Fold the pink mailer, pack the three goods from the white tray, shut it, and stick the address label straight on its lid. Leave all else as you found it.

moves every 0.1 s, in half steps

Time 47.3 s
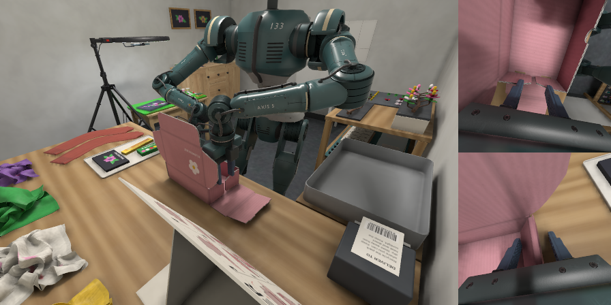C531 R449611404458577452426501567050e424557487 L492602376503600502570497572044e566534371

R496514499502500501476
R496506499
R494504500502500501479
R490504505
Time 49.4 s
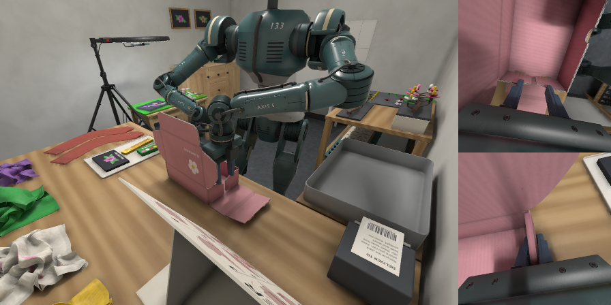C531 R448614405456579457425495566014e425558486 L492602376502600501570498572044e565534371

hold
hold
R495528496494502505500 L506500495500494500500
R495518494489502501500 L512484487497486501476
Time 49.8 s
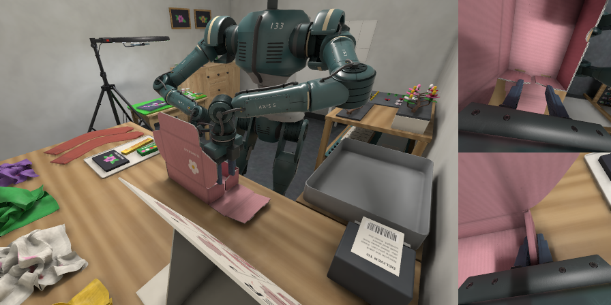C531 R448614405458580456425497566014e425558486 L493601375502600501567498574045e566534371

R495514494487502502500 L533478469497468503500
R495510494489502503500 L556484450497448501460
L558500443500436500467
R495512496494502505494 L547514446500432500500
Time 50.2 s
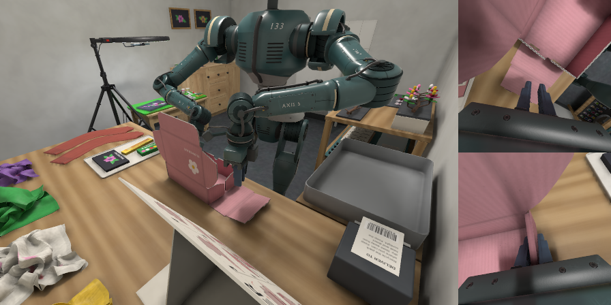C531 R448614404460578453425501566014e424558488 L503598367500600499539500592015e578532369

L533520450501430498500e527504500
L523522453501430498500e516504501
L519520454500430500500e512506502
L521520454500430500500
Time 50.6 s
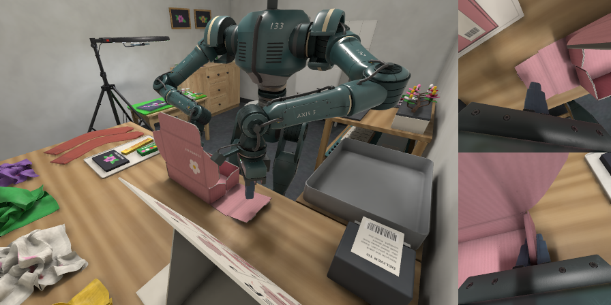C531 R448613404459578453425501567010e424558488 L510603355500600500480501598000e583534369

L521522454500430500500
L520524456500432500500
L517530459500436500500
L515538465500444500500
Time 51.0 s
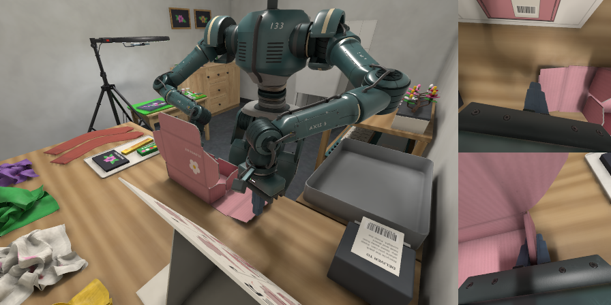C531 R448613404459578453425501567010e424558488 L515609346500600500435500576000e584537370

L509544478500466500500
L503546490500486500500
L499532497
hold
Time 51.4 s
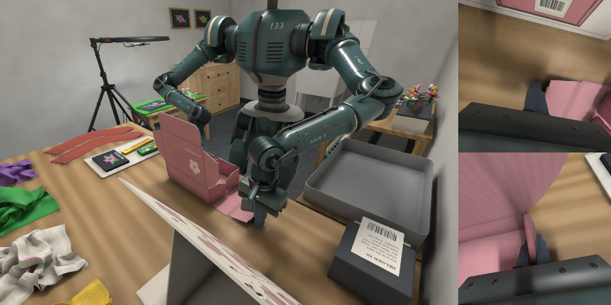C531 R448613404459578453425501567009e424558488 L515616344500600500427500568000e583541372

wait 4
L499502497
hold
hold
hold
L489502507
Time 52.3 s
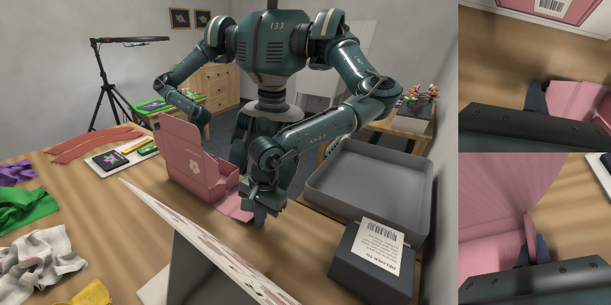C531 R448613404459578453425501567009e424558488 L515616344500600500427500568000e583541372

L483502514
L483494514505500504500e497492497
L486480510511500512500e510488495
L481464515519500521500e521494498
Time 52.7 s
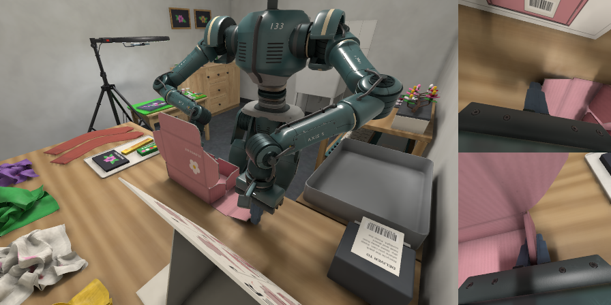C531 R448613404459578453425501567009e424558488 L513614346496600503427495568000e583539371

L477452520521500526500
L474450523511500526500
L469452524498496527500
L466454527488494524500
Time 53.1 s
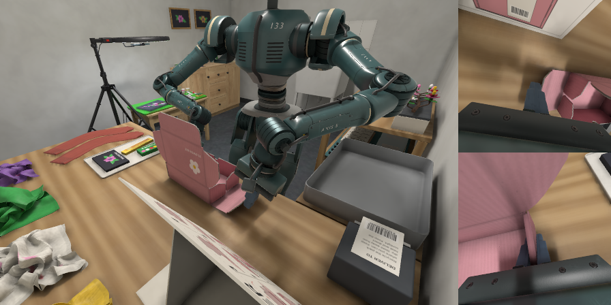C531 R448613404459578453425501567009e424558488 L508604350480597511429478567000e590538371

L461458530481494519500
L458462535476494516500
L451466541472494514500
L443472549469494511500
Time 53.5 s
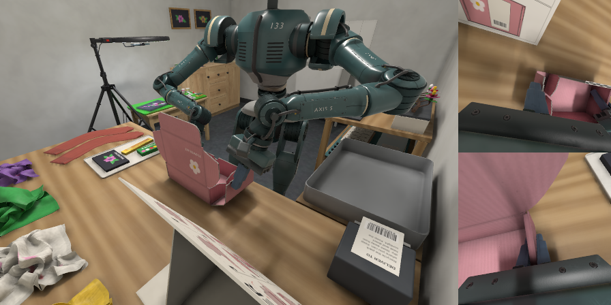C531 R448613404459578453425501567009e424558488 L498594358464593491429479567000e593537371

L438482556467494506500e453504496
L443492553465496504500
L452500546463498505514
L472504529464498508500
